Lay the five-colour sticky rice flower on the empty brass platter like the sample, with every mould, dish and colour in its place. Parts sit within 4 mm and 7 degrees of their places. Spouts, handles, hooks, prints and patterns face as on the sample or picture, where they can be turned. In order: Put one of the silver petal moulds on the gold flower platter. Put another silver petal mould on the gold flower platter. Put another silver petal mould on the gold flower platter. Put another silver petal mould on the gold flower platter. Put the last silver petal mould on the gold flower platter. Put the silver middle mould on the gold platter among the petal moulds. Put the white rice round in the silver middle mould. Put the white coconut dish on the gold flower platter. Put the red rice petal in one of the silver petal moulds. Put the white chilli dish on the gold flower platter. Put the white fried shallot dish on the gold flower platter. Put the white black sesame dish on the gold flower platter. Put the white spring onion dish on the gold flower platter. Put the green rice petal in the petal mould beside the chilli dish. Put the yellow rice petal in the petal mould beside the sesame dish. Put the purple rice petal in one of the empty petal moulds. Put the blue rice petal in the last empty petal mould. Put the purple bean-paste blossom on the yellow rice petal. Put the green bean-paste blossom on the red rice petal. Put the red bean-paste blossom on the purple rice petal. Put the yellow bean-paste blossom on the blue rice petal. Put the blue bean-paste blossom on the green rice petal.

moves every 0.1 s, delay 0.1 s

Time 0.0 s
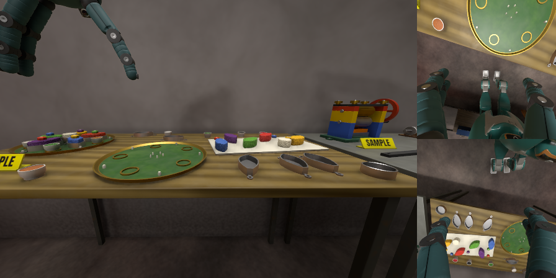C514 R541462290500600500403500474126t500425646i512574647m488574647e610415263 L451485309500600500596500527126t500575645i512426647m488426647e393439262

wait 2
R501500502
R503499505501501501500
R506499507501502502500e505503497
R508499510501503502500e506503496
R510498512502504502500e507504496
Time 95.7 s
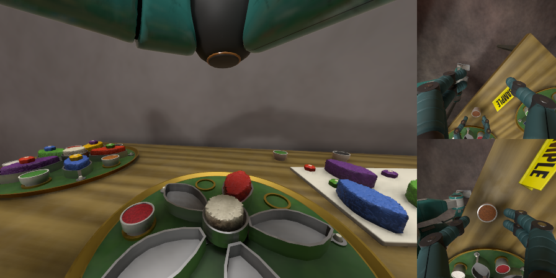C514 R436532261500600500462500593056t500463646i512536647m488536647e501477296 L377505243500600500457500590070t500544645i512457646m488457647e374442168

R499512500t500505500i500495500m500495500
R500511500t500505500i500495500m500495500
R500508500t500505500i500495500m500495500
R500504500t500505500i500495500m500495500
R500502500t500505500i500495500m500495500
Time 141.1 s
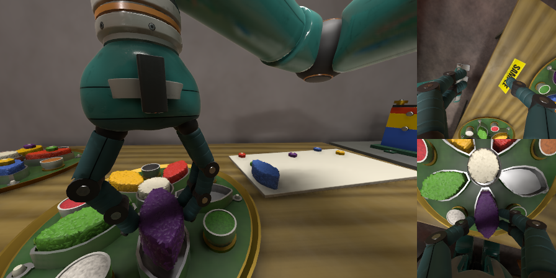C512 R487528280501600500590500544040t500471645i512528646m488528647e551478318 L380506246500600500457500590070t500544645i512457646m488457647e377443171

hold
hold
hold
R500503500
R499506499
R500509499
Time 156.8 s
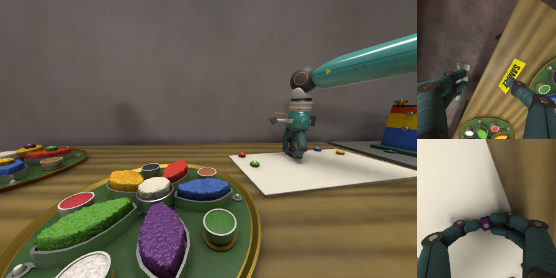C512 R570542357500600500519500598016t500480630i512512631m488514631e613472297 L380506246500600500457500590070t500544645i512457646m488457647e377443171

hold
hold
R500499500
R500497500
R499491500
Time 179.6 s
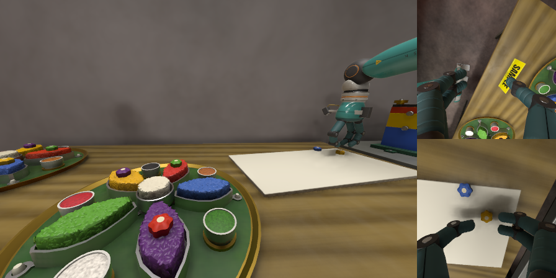C512 R614536362500600500594500533036t500473630i512526631m488526631e621465289 L380505246500600500457500590070t500544645i512457646m488457647e377442171

R499508501
R499511501m500495500
R500512500i500494500m500495500
R500511500i500494500m500495500
R500507500t500501500m500495500
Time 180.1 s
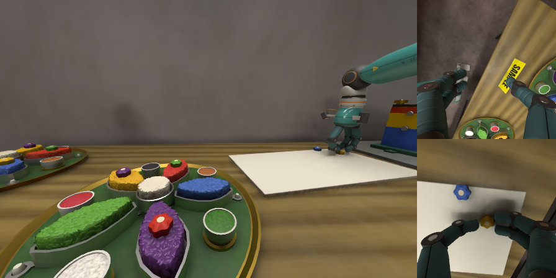C512 R614541362500600500594500533021t500480630i512518631m488519631e620468289 L380505246500600500457500590070t500544645i512457646m488457647e377442171

R500503500t500503500i500494500m500495500
R500501500t500503500i500494500m500495500
Rt500501500i500494500m500498500
Rt500499499i500497499m500500499
Rt500501499i500499499m500499499
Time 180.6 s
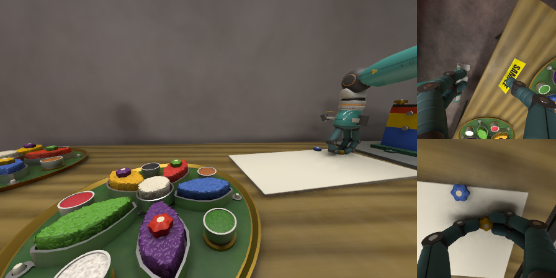C512 R614542363500600500594500533016t500481630i512512632m488515631e620468290 L380505246500600500457500590070t500544645i512457646m488457647e377443172

hold
Rt500503499m500498500
Ri500499499
R500499500
R500497500
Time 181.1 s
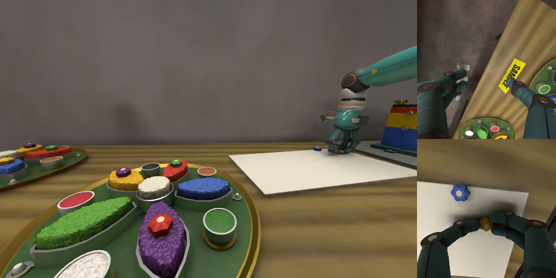C512 R614542363500600500594500533015t500481629i512512631m488515631e620468289 L380505246500600500457500590070t500544645i512457646m488457647e377442172

R499491500
R497486498
R487478492499501499500
R474474485499503499500
R460479479500505500500
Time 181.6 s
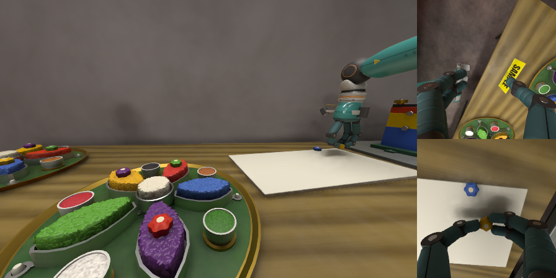C512 R608533359501600500595500531015t500482629i512512631m488514631e622463287 L380505246500600500457500590070t500544645i512457646m488457647e377442171

R450488473500506500500
R445494471499506500500
R444497470499506500500
R444499470499507501500e497496503
R444499470500507501500
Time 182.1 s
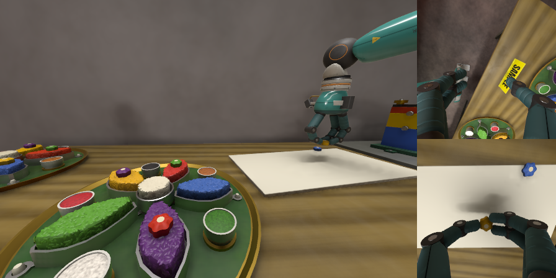C512 R579529344501600500598499520014t500482629i512512631m488514631e623459285 L380505246500600500457500590070t500544645i512457646m488457647e377442172

R444499470500507500500
R445500470499506500500
R444499471499506501500
R444499471500507501500
R444499471500507500500
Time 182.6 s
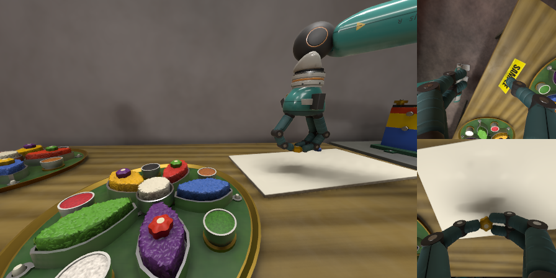C512 R549529328500600500600500508014t500482629i512512631m488514631e615465295 L380506246500600500457500590070t500544645i512457646m488457647e377443172

R444499471499507500500
R444499471499507500500t500501500i500499500m500498499e461513531
R444499470500507500500e456511530
R444499470500507500500e449511529
R446500471500506501500
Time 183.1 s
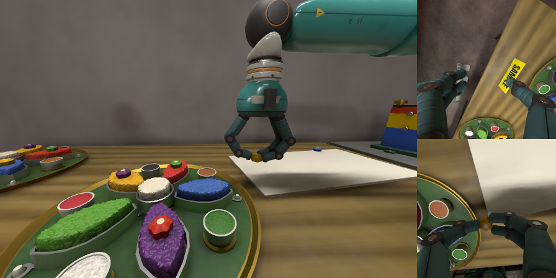C512 R519528312501600500600499496014t500481630i512512631m488514631e593472311 L380506246500600500457500590070t500544645i512457646m488457647e377443171

R451502475500506501500
R458504479499505500500
R472508485499503500500
R485509492500502501500
R494506497
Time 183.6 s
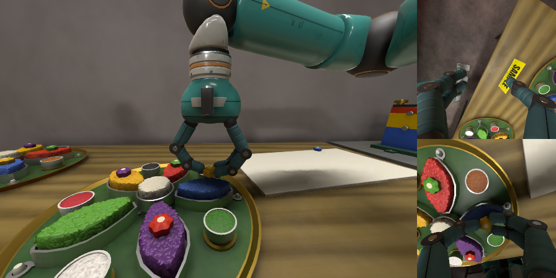C512 R500531302500600500599500489014t500481630i512512631m488514631e573477317 L380505246500600500457500590070t500544645i512457646m488457647e377442172

hold
hold
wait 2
R501502500500498500500
R502504500500497500500
R501506500
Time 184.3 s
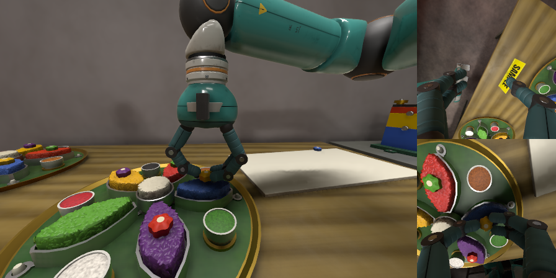C512 R500532302500600500600500490014t500481630i512512631m488514631e573478317 L380505246500600500457500590070t500544645i512457646m488457647e377443171

R500506501
R500504501
R500502500
hold
hold
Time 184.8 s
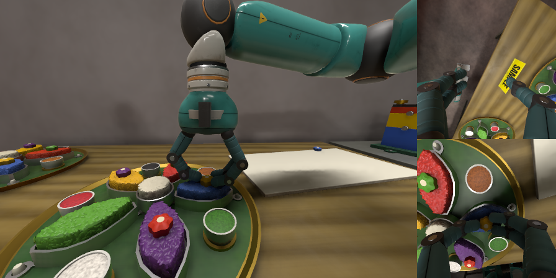C512 R500534302500600500600500491014t500481630i512512631m488514631e573479317 L380505246500600500457500590070t500544645i512457646m488457647e377442171

hold
R500501500t500501500m500499500
Rt500500501i500499500m500499500
Rt500498500i500502500m500502500
Rt500497500i500503500m500503500
R500499500t500495500i500505500m500505500
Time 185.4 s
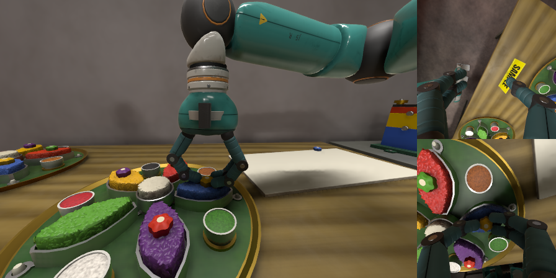C512 R500534302500600500600500491016t500480630i512512631m488515631e573479317 L380505246500600500457500590070t500544645i512457646m488457647e377443172

R501497500t500493500i500511500m500508500
R501492500i500512500m500509500
R503488502
R515486510500499500500
R528486519
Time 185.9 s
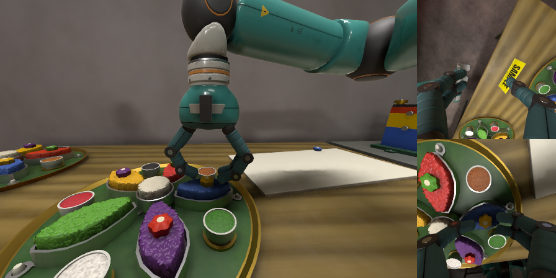C512 R501530303500600500600500491034t500473630i512525631m488525631e576476317 L380505246500600500457500590070t500544645i512457646m488457647e377442171

R540491527500498500500
R547496532
R550499534500498499500t500500499i500500499e547486479
R551499535500497499500
R551500535500497500500
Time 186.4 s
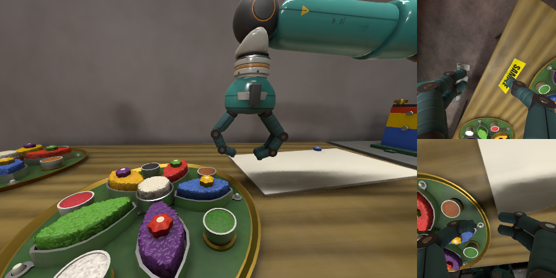C512 R524527319500600500600500495036t500473630i512526631m488525631e600469307 L380505246500600500457500590070t500544645i512457646m488457647e377442171

R551500534500498500500
R550500534500498500500
R550500535500497500500
R550500535500497500500
R550500535501497500500
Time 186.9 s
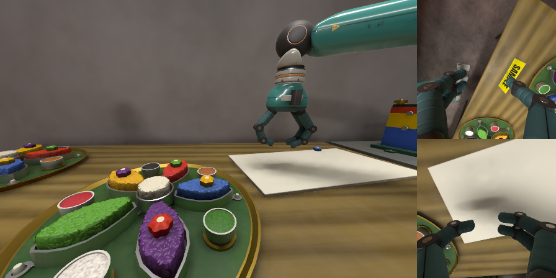C512 R552527338499600499600501499036t500473629i512526630m488526631e615465296 L380505246500600500457500590070t500544645i512457646m488457647e377443171

R550500535
R550500535501498499500e506495493
R550500534500497499500e502495497
R549500535500497500500e498500502
R549502535501497500500
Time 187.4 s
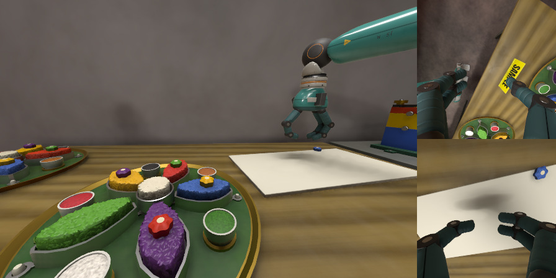C512 R579527356500600499600500504036t500473629i512526630m488526631e617464293 L380505246500600500457500590070t500544645i512457646m488457647e377442171

R548506533
R542512528501498500500
R532518522
R519519514500499499500
R507515507
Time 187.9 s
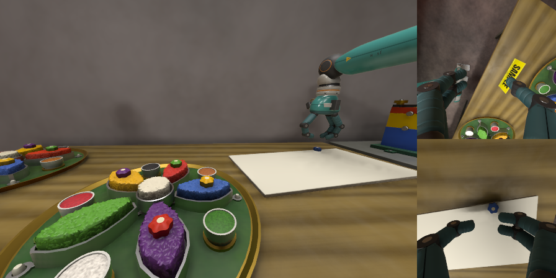C512 R601533371499600500600501507036t500473629i512526630m488526631e612469298 L380505246500600500457500590070t500544645i512457646m488457647e377443171

R501509502
hold
hold
R500500500
hold
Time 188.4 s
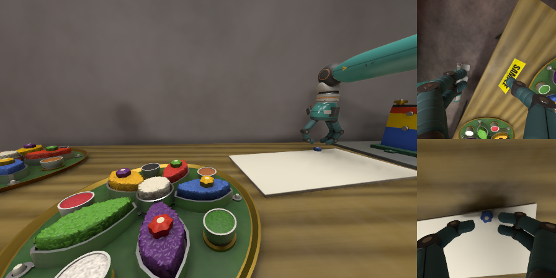C512 R602536372500600500600500507036t500473629i512526630m488526631e612470299 L380505246500600500457500590070t500544645i512457646m488457647e377443171

hold
R500504500t500504500i500496500m500495499
R500508500t500505500i500495500
R500511500m500495500
R500512500t500503500i500495500m500495500
R500510500i500495500m500495500
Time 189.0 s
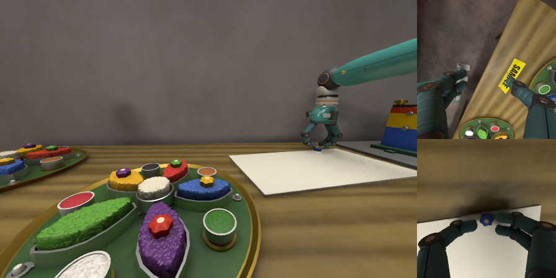C512 R602540372500600500600500507026t500478629i512521630m488520631e611472299 L380505246500600500457500590070t500544645i512457646m488457647e377443171

R500507500t500502500m500495500
R500504500t500503500i500495500m500495500
R500502500t500504500i500495500m500495500
Rt500504500m500495500
Rt500499500i500495500m500500499
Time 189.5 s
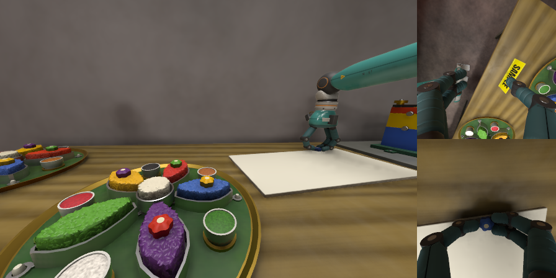C512 R602542372500600500600500507016t500481629i512514630m488514631e611473299 L380505246500600500457500590070t500544645i512457646m488457647e377443171

Ri500495500m500501500
Rt500500499i500501500m500499500
Rt500503500i500501500m500498500
hold
R500499500t500503500i500499500
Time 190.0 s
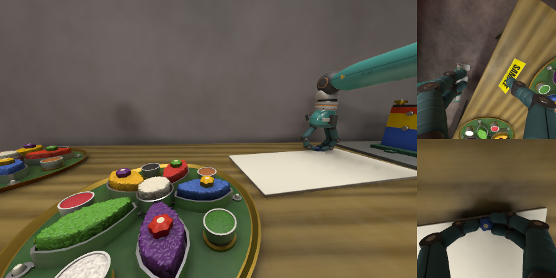C512 R602542372500600500600500507016t500481629i512514631m488514631e611473299 L380505246500600500457500590070t500544645i512457646m488457647e377443171

R500497500m500498499
R500492500
R498485499i500499499
R491475494
R482468488500499500500
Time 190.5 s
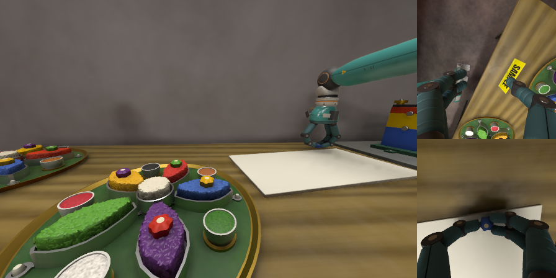C512 R600536371500600500600500507015t500481630i512513631m488514631e612470298 L380505246500600500457500590070t500544645i512457646m488457647e377443171

R468472479
R456481471500499500500
R449491468500499500500
R448497467
R447500467499499500500
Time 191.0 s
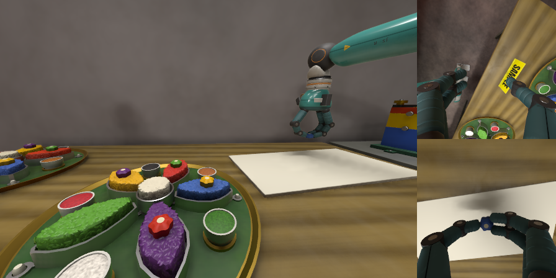C512 R577527357501600500600499509015t500481630i512513630m488514631e617464293 L380506246500600500457500590070t500544645i512457646m488457647e377443172

R447500467499498500500
R447500467e491500509
R447501466500499501500
R448500467500499501500
R448501467499499500500
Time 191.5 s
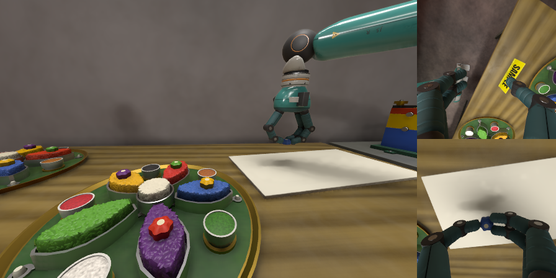C512 R549528338500600501599500512015t500482630i512513630m488514631e612466298 L380506246500600500457500590070t500544645i512457646m488457647e377443171

R447500467499499500500
R447501467499498500500
R447500467
R448500467500499500500e460508523
R448500467500499501500e456507521
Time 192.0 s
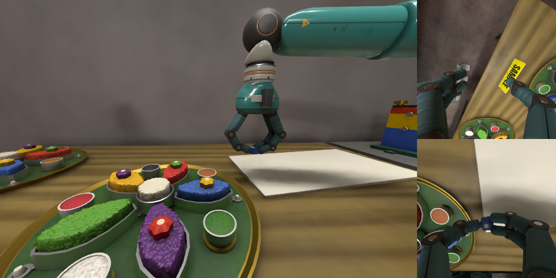C512 R520528321501600500599499514015t500482630i512513630m488514631e594472310 L380506246500600500457500590070t500544645i512457646m488457647e377443171

R447500467e451508519
R447500468500499501500e447507517
R447501467500498500500
R447500467
R447499467
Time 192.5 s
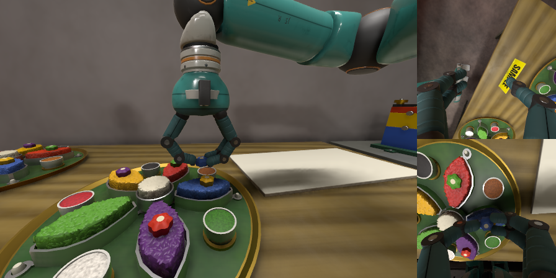C512 R491527303500600500599499517015t500482630i512513630m488514631e564475319 L380505247500600500457500590070t500544645i512457646m488457647e377442171

R447500467499499501500
R448501468499498501500
R454504471
R462507476500499500500
R475509484
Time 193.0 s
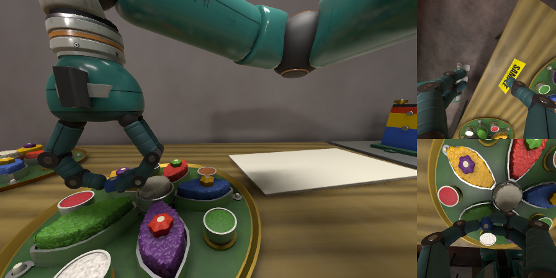C512 R466529287501600500598500519015t500482630i512513630m488514631e534477315 L380505246500600500457500590070t500544645i512457646m488457647e377442172

R487509491
R495507497
hold
hold
hold
hold
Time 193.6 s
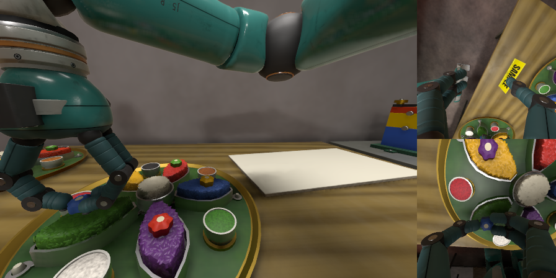C512 R462531285500600500598500519015t500482630i512513630m488514631e531478314 L380505246500600500457500590070t500544645i512457646m488457647e377442171

R501502500
R501504500
R501505500
R500505501
hold
R500502500
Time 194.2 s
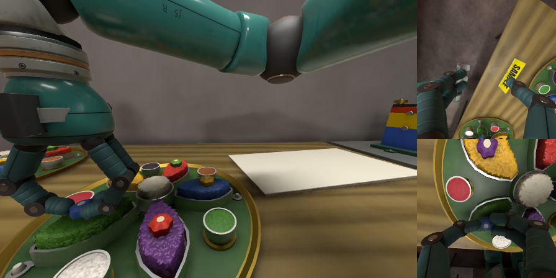C512 R463533285500600500598500519015t500482630i512513630m488514631e531479314 L380505246500600500457500590070t500544645i512457646m488457647e377442171

hold
hold
hold
R500501500t500501499
Rt500500501m500499500
Rt500498500i500502500m500502500
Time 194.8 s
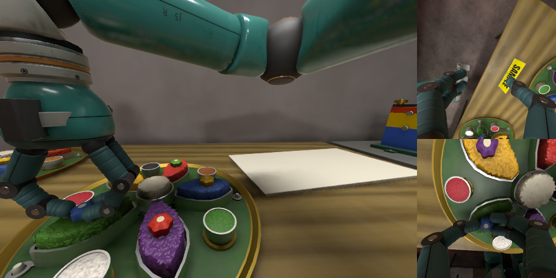C512 R463534285500600500598500519015t500481630i512513630m488514631e531480314 L380505246500600500457500590070t500544645i512457646m488457647e377442171

Rt500497500i500503500m500503500
R500499500t500495500i500505500m500505500
R500496500t500492500i500510500m500509500
R501491500t500487501i500515501m500515500
R505486501t500491500i500513500
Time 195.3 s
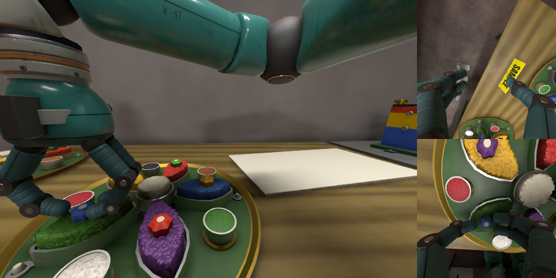C512 R463532285500600500598500519032t500473630i512522630m488522631e531479314 L380505246500600500457500590070t500544645i512457646m488457647e377442171

R518481505
R534478508
R549478511
R558480513
R561481514501500500500
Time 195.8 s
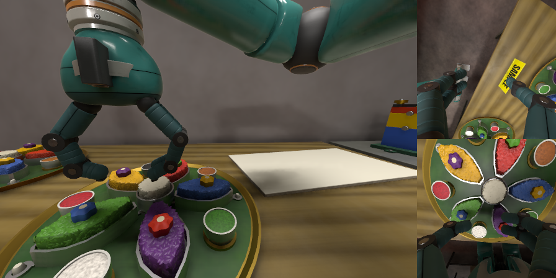C512 R482521289499600500598501519046t500467630i512531630m488531631e550473319 L380505246500600500457500590070t500544645i512457646m488457647e377442171

R562482514
R562483514
R562483513
R562483513e569483478
R561483514e568481470
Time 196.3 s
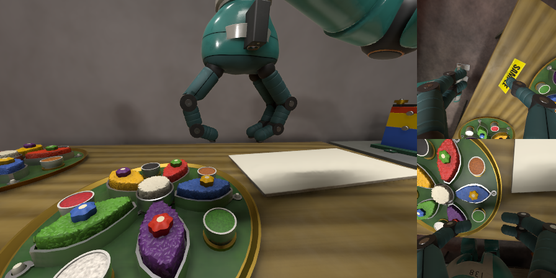C512 R515511297499600500598501519046t500468630i512531630m488531631e587466313 L380505246500600500457500590070t500544645i512457646m488457647e377442171

R561483514e566479461
R560484513e564477453
R555487512500500499500
R548492510
R533498508
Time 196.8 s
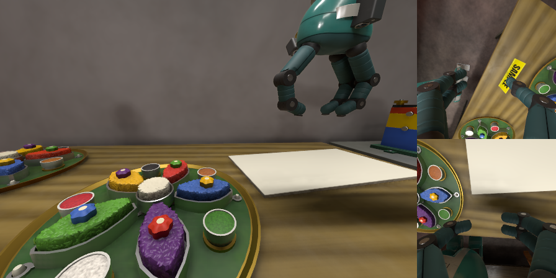C512 R546505303499600500598501519046t500468630i512531630m488531631e619455289 L380506246500600500457500590070t500544645i512457646m488457647e377443171

R518503505500500499500
R508504503
hold
hold
hold
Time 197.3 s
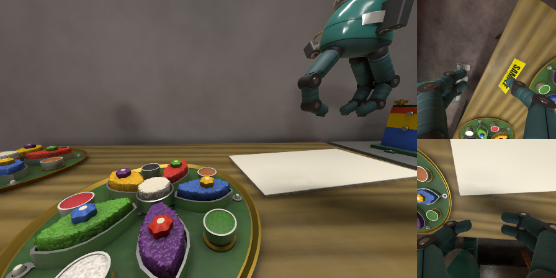C512 R551505305500600500598500519046t500468630i512531630m488531631e622453284 L380506246500600500457500590070t500544645i512457646m488457647e377443171

hold
hold
hold
hold
hold
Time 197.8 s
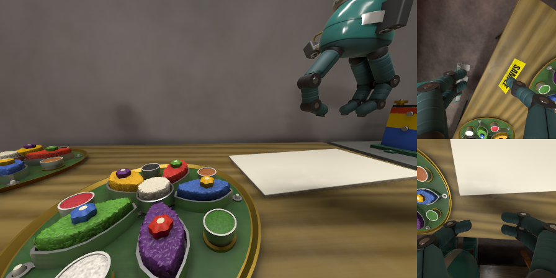C512 R551505305500600500598500519046t500468630i512531630m488531631e622453284 L380506246500600500457500590070t500544645i512457646m488457647e377443171

hold
hold
hold
hold
hold
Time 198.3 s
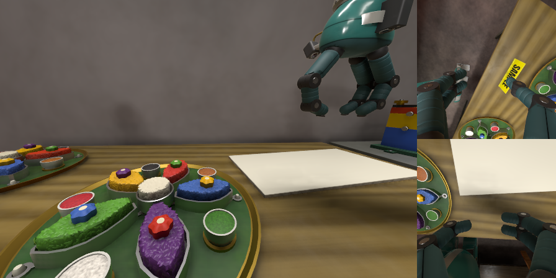C512 R551505305500600500598500519046t500468630i512531630m488531631e622453284 L380506246500600500457500590070t500544645i512457646m488457647e377443171

done
